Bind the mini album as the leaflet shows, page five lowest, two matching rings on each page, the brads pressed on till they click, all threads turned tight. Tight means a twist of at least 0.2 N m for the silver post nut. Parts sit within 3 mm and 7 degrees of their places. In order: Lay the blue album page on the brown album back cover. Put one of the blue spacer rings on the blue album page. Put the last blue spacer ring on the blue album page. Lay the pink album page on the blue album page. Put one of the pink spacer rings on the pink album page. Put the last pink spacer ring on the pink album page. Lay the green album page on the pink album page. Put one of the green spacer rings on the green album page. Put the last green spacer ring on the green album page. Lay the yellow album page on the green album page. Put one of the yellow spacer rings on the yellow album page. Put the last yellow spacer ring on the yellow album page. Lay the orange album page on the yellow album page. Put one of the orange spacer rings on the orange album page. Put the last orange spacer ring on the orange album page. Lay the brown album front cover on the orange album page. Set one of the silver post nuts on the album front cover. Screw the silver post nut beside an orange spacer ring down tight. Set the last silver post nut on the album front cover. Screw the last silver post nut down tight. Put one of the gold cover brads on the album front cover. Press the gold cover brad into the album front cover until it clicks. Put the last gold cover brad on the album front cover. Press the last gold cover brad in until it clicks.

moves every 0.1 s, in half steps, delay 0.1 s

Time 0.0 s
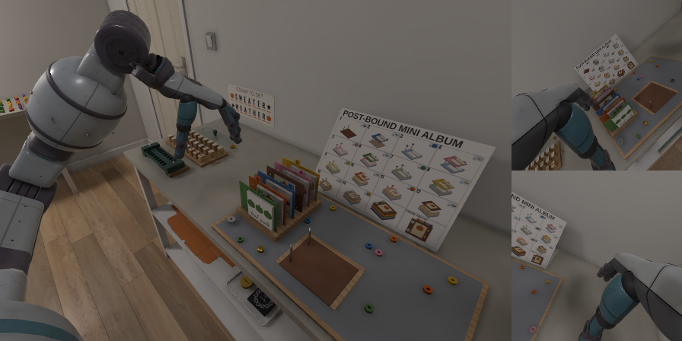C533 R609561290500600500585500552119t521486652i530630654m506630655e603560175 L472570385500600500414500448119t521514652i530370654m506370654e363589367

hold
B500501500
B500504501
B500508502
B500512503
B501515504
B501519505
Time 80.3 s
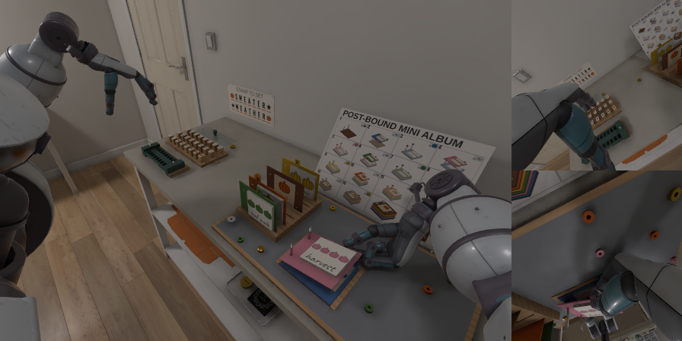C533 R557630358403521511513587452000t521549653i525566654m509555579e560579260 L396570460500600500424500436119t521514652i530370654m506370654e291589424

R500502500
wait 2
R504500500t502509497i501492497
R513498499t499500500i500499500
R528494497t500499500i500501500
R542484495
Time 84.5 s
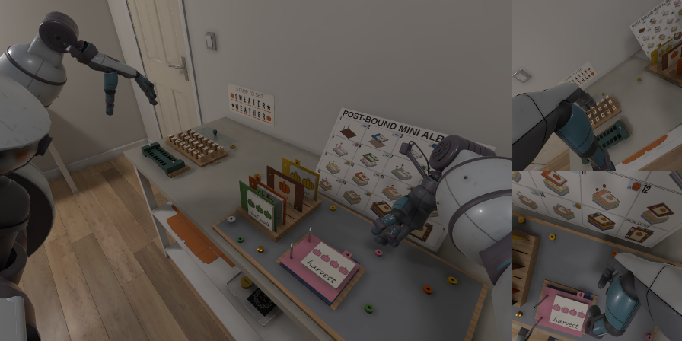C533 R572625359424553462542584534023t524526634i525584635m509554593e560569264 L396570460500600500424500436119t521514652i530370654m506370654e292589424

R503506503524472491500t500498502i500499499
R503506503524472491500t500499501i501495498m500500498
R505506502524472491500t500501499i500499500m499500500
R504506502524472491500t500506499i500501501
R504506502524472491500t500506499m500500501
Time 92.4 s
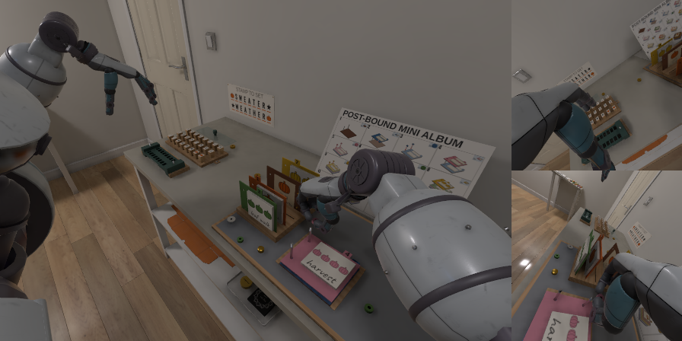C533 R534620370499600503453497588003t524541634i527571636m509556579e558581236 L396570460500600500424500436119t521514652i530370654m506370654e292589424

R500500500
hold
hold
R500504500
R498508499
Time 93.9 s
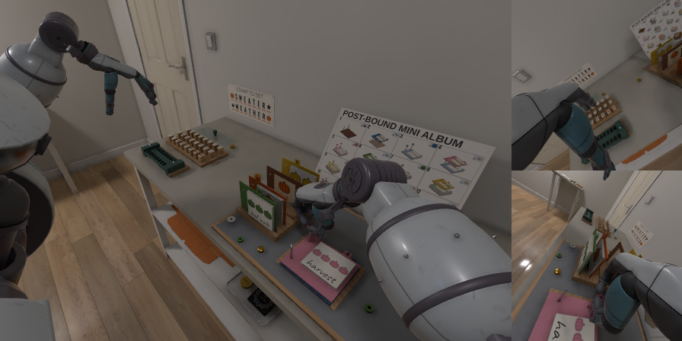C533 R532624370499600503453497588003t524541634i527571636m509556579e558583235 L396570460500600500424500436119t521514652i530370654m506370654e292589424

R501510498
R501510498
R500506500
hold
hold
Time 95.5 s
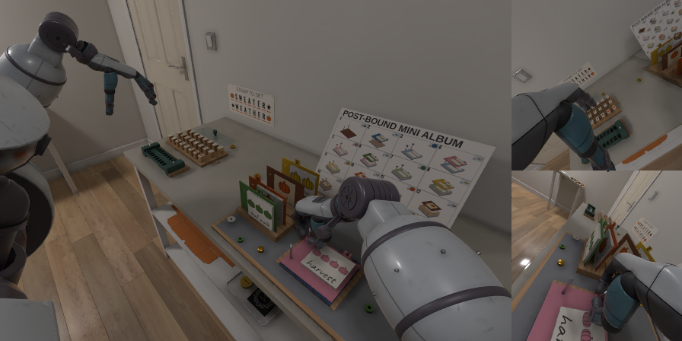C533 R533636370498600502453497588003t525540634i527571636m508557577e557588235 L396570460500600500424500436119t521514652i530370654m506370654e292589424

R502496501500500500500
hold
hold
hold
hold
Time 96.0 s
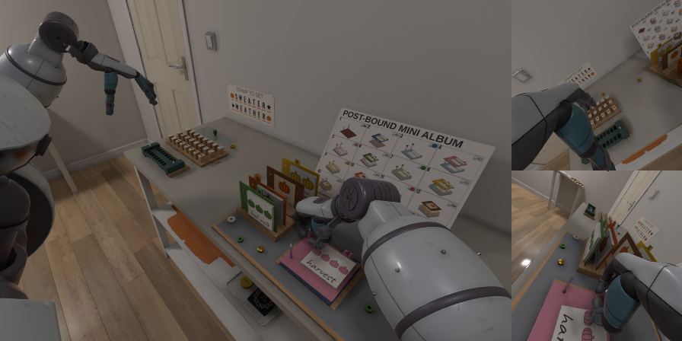C533 R533635370498600502453497588003t525541634i527572636m509556579e557588235 L396570460500600500424500436119t521514652i530370654m506370654e292589424

Rt500508497i501493496
Rt500502499i500498499
Rt500499500i500501500
hold
Rt500498500i500501500
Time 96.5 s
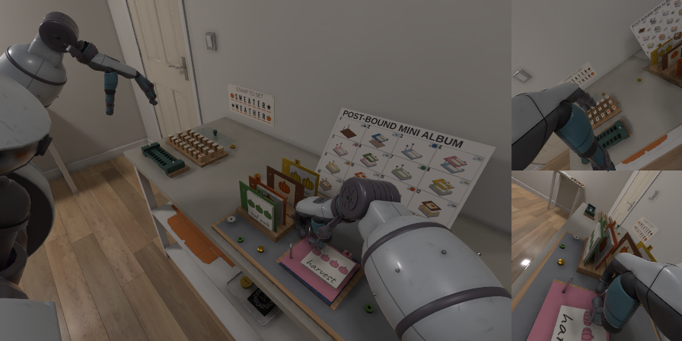C533 R533635370498600502453497588004t525540634i527572636m509556579e558588235 L396570460500600500424500436119t521514652i530370654m506370654e292589424

Rt500498500i500502500
Rt500496500i499504500
Ri499507500m500498504
Rt499498499i499505499m500499506
Rt500501500m500499512
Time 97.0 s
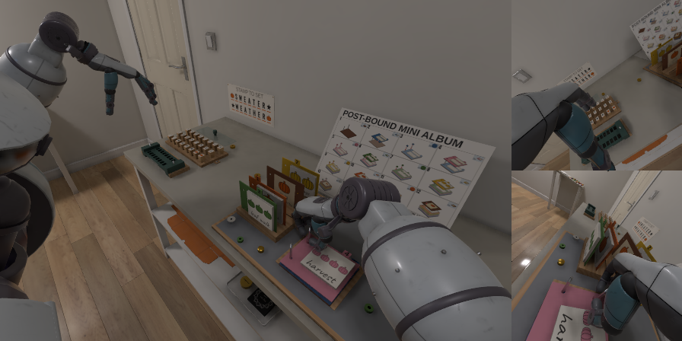C533 R533635370498600502453497588009t525536634i526578636m509555581e558588235 L396570460500600500424500436119t521514652i530370654m506370654e292589424

Rt499501500
Rm500500508
Rm500501507
Rm500500502
hold
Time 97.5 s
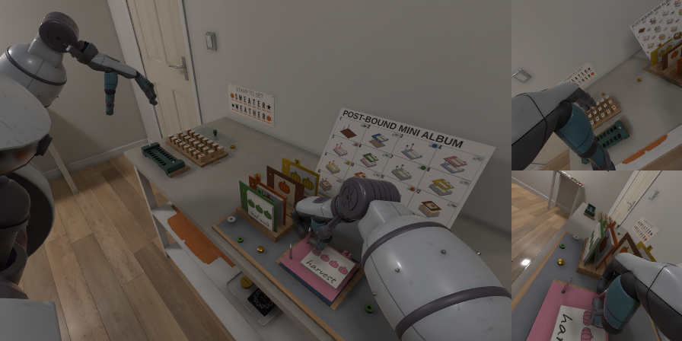C533 R533635370498600502453497588009t524537634i526579635m509555595e558588235 L396570460500600500424500436119t521514652i530370654m506370654e292589424

R498496499t500498500i500503500m500500498
R496482498503500499500t500497500
R498462495
R505438489
R517430477500502500500
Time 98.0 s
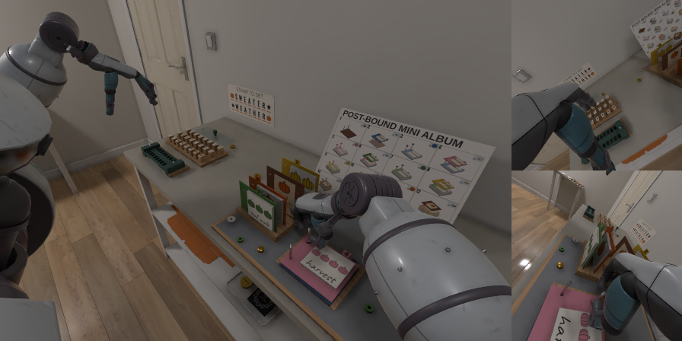C533 R533628369499600504453496588013t524535633i526582635m509555593e558585234 L396570460500600500424500436119t521514652i530370654m506370654e292589424

R538454449500504500500e492474450
R556486424499506502500e483482422
R566500412499508502500e476490412
R568500412500508500500e473490413
R566502413498508499500
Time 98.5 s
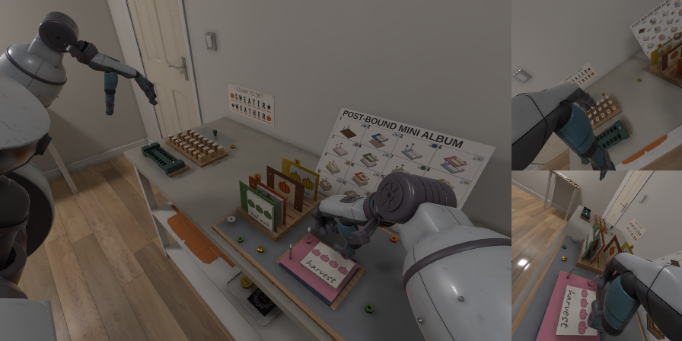C533 R545622353498600504457496590014t524534633i526582635m509555593e554581220 L396569460500600500423500436119t521514652i530370654m506370654e292589424

R565502415498508499500
R566500413497506501500
R566500413499506502500
R566500413500508500500e467484437
R566500413498508499500e466482439
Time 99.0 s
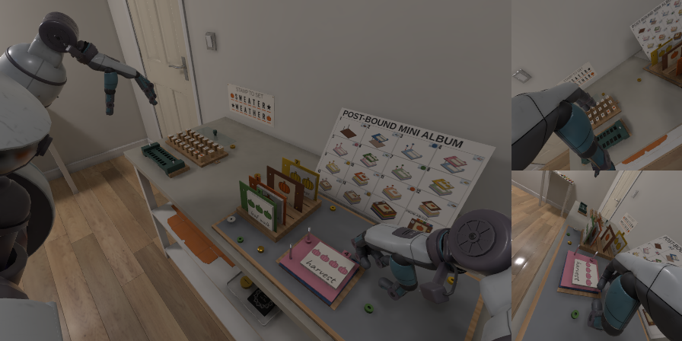C533 R563622328498600504464496593014t524534633i526582635m509555593e544579196 L396570460500600500423500436119t521514652i530370654m506370654e292589424

R566498413498508499500e467484446
R565504415498508499500
R565514415498508499500
R560526422500506500500
R545548439500504500500
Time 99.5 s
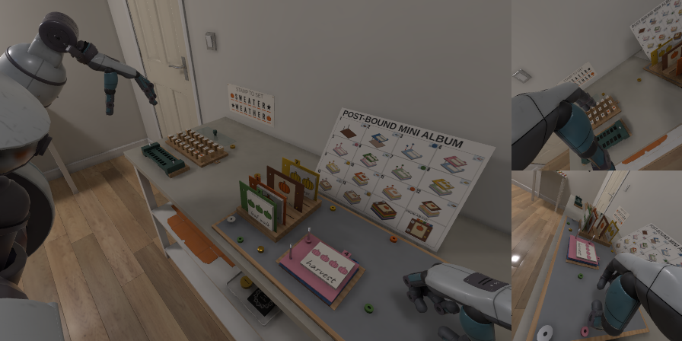C533 R580625306499600504470496595014t524534633i526582635m509555593e536576184 L396570460500600500423500436119t521514652i530370654m506370654e292589424

R532558458498504499500
R520554474
R511536485
R505518494
hold
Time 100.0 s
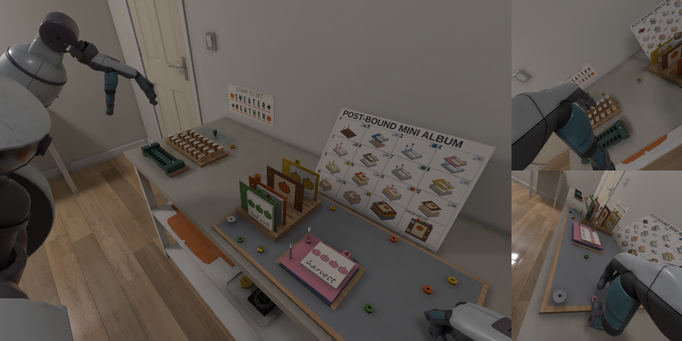C533 R585636299499600503472496596014t524534633i526582635m509555593e534577181 L396570460500600500424500436119t521514652i530370654m506370654e292589424

hold
R500512509
R501526513
R501532512
R502526505
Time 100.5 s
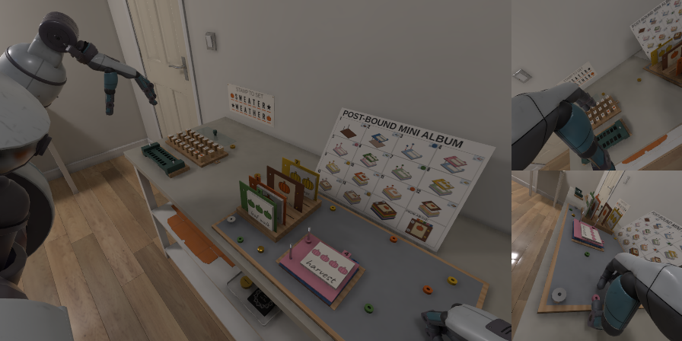C533 R585640301499600503472497596014t524534633i526582635m509555593e535578183 L396570460500600500424500436119t521514652i530370654m506370654e292589424

R500516500
hold
hold
hold
R499500502t500502500i500498500
Rt500505500i500495500
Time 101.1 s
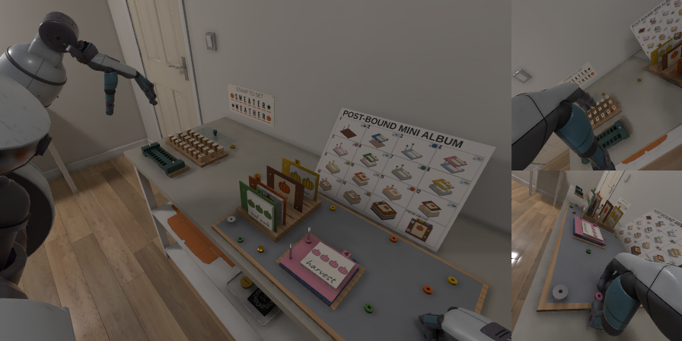C533 R585642301499600503472497596014t524534633i526582635m509555593e535579183 L396570460500600500424500436119t521514652i530370654m506370654e292589424

R499500502
Ri500495500
Ri500495500
Rt500501500i500495500
R500498500t500502500i501495500
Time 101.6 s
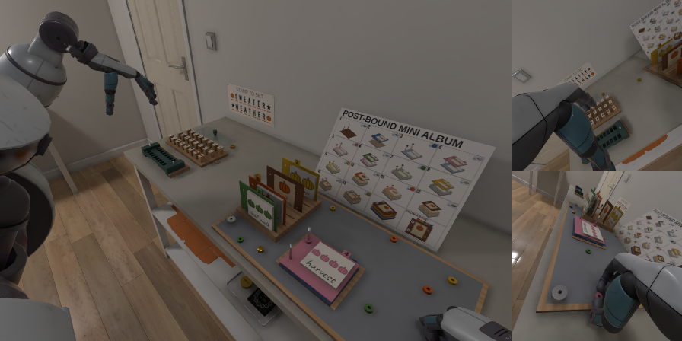C533 R585642302499600503472497596005t524539634i526576636m509555593e535579183 L396570460500600500424500436119t521514652i530370654m506370654e292589424

R500496500t500504500i501495500
R500492500t500499500i500499500
R500492500t501503498i501497498m500500498
R500494500t501507496i501493496m500499496
Rt502510495i502491495
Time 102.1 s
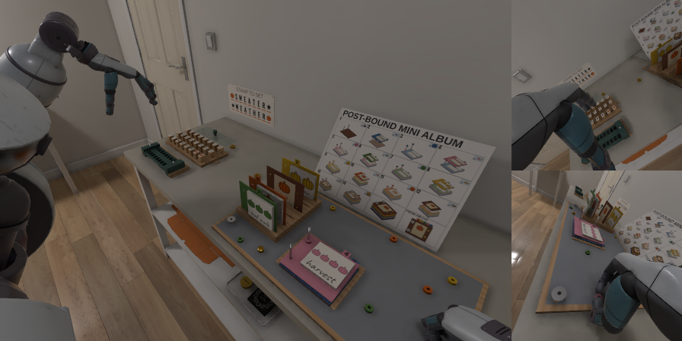C533 R585641302499600503472497596003t524540634i527571636m509555592e535579183 L396570460500600500424500436119t521514652i530370654m506370654e292589424

Rt501510495m500500496
Rt501512495i502489495m500500496
R499498502m500500496
R495484506m500500496
R485466513
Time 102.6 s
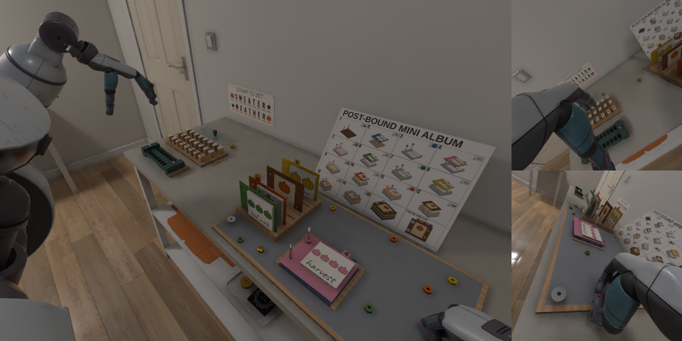C533 R585640302499600503472497596002t524541634i528571636m509554586e535579183 L396570460500600500424500436119t521514652i530370654m506370654e292589424

R468454527500498500500i501489494m500500496
R451448541500494500500e507488508
R437446553500494500500m500500496
R432446559500494500500
R426454561501494503500
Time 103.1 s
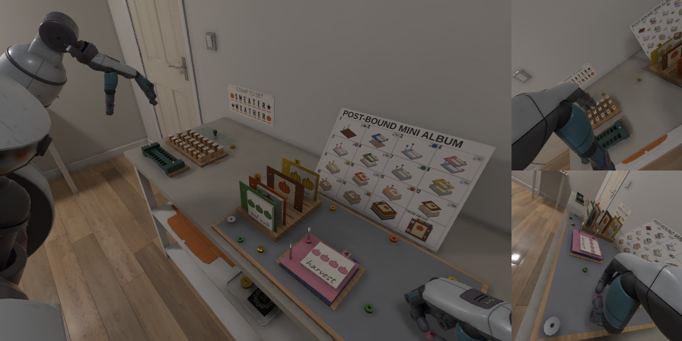C533 R574628311500600503469497595002t523540634i527571636m509554580e537577186 L396570460500600500424500436119t521514652i530370654m506370654e292589424

R425462563501492503500m500502499
R423474564499492502500
R421484568500492500500e526502540
R419494567502492501500e526504545
R419498567502492501500e527506547
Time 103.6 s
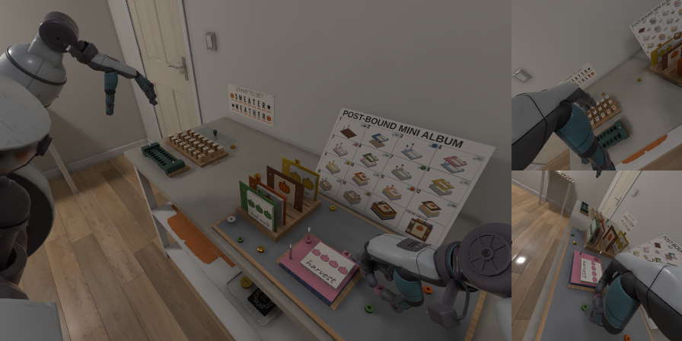C533 R554620328499600503463497593003t523540634i527571636m509556579e544578196 L396570460500600500424500436119t521514652i530370654m506370654e292589424

R419502567502494501500e528508554
R419500569502494501500e529508562
R419498568502492501500e529508566
R419500567500492500500e530508570
R426500561500492500500e526508569
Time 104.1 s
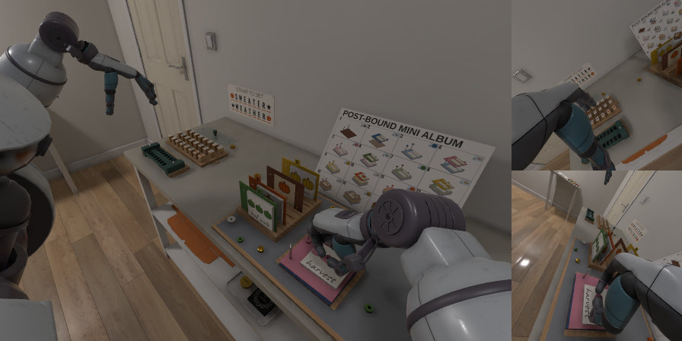C533 R533620346499600503457497590003t523540634i527571636m509556579e552580212 L396570460500600500424500436119t521514652i530370654m506370654e292589424

R434500554502494501500e521508560
R451498539502496501500
R468500527
R484500515502498501500
hold
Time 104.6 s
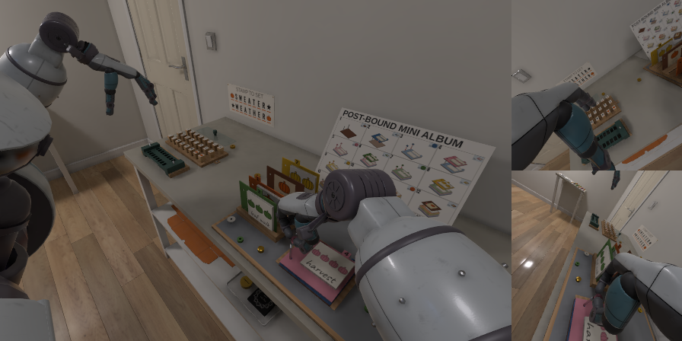C533 R519620357499600503453497588003t523540634i527571636m509556579e556581224 L396570460500600500424500436119t521514652i530370654m506370654e292589424

hold
hold
R500502500
R500506500
R500510500
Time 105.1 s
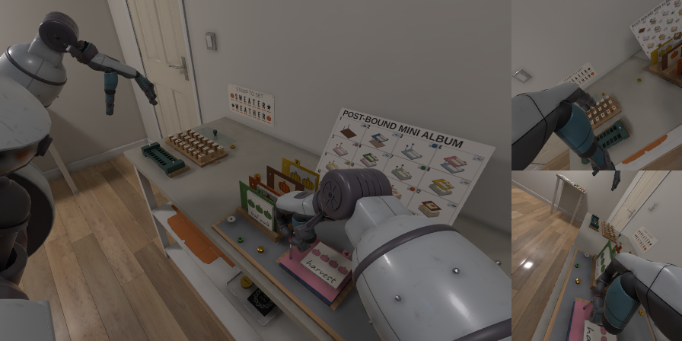C533 R519620357498600504453496588003t523540634i527571636m509556579e556582224 L396570460500600500424500436119t521514652i530370654m506370654e292589424

R500512500
R498510499
R498508499
R500508500
R500508500
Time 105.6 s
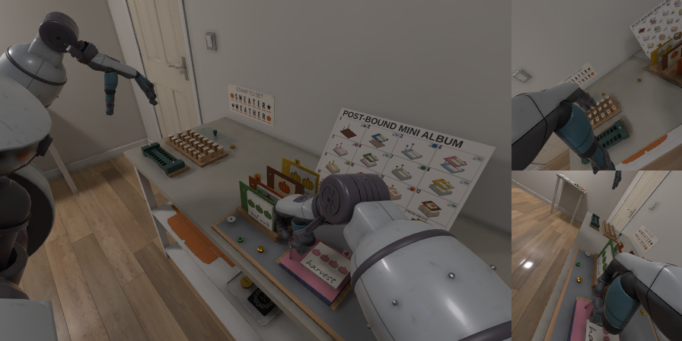C533 R519623357498600504453496588003t523540634i527571636m509556579e555583223 L396570460500600500424500436119t521514652i530370654m506370654e292589424

R500508500
R500500500
hold
hold
hold
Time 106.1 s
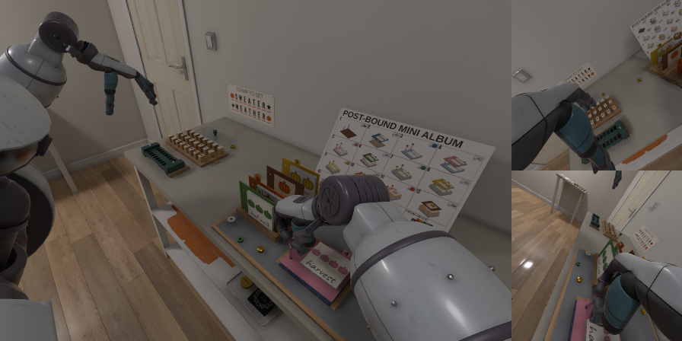C533 R519623357498600504453496588003t523540634i527571636m509556579e555583224 L396570460500600500424500436119t521514652i530370654m506370654e292589424

hold
hold
hold
R498502499
R496502498498500499500
hold
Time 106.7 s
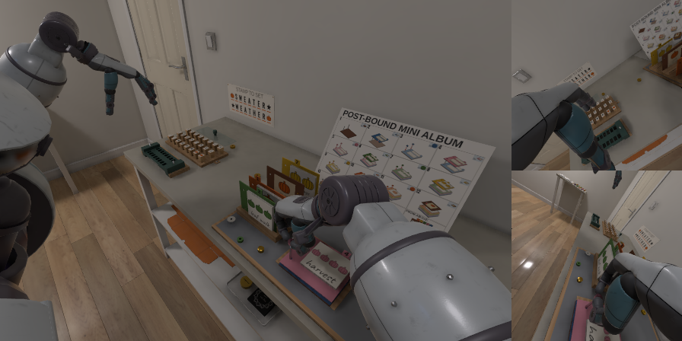C533 R519623357498600504453496588003t523540634i527571636m509556579e555583224 L396570460500600500424500436119t521514652i530370654m506370654e292589424

R498502499
hold
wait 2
R500502500
hold
R502504501501500503500
